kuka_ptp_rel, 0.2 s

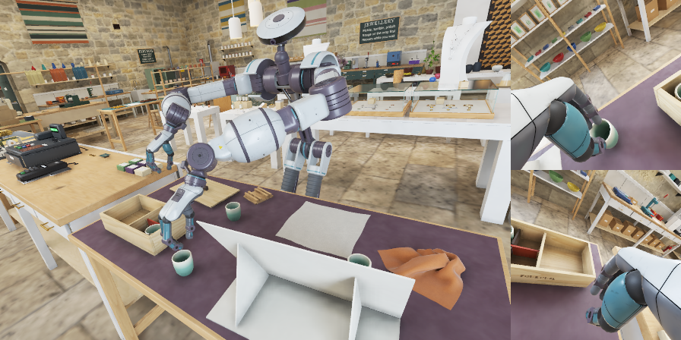R joints 101 50 -88 110 46 -82 83, 752 -210 1014, 0 -1 -100, 94 -34 0, 24, tips 21 36 153, 29 80 154, 6 80 154. L joints 108 36 -104 70 63 -49 55, 950 240 950, 0 -1 -100, -100 -9 0, 26, tips 21 -35 153, 30 -81 155, 6 -81 154. Torso joints 501. Base. Camera 1232 877 1421, -64 -66 -39, -68 73 -11

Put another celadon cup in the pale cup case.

R: GRIP(24.0)
L: PTP_REL {A1 -0.02, A2 0.07, A3 0.03, A4 0.00, A5 0.01, A6 0.02, A7 -0.09}
L: GRIP(25.7)
